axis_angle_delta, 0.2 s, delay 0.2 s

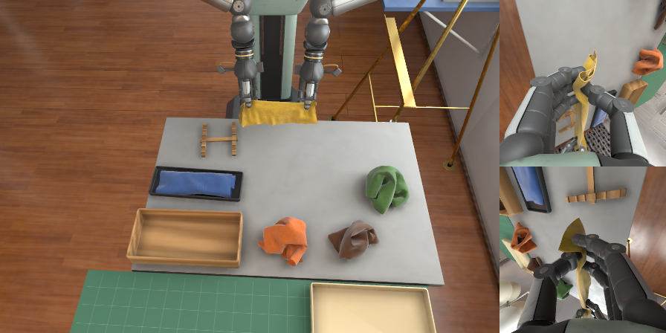R 568 -72 927, 49 8 -87, -87 0 -49, 0, tips 0 -7 145, 23 -5 143, 0 9 150, -23 -1 145. L 574 126 925, 50 -7 -86, 87 0 50, 0, tips 0 5 142, 23 -5 144, 0 -12 147, -23 -7 145. Base. Camera 1435 9 1870, -54 -6 -84, -5 100 -4

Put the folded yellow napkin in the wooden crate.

right position: 2.2 -4.6 2.7; rotation: 0.18 0.97 -0.16 2.5; thumb: 0.0 1.7 -0.9; index: 0.0 -0.1 0.0; middle: 0.0 -1.7 -0.7; ring: 0.0 -0.5 -0.3
left position: 2.1 -4.5 2.7; rotation: -0.07 0.99 -0.08 2.8; gripper: 0.0; thumb: 0.0 -0.9 -0.4; index: 0.0 0.1 -0.1; middle: 0.0 1.1 -0.4; ring: 0.0 0.3 -0.1
base: 0.0 0.0 0.0
